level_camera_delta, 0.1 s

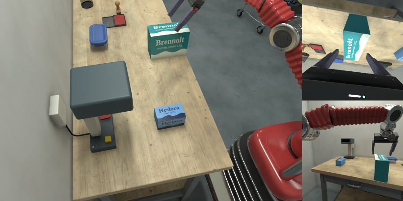R 111 640 928, -56 82 -11, 20 0 -98, 113. Camera 837, 0 82 58, 100 0 0

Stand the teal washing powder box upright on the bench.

R496508498
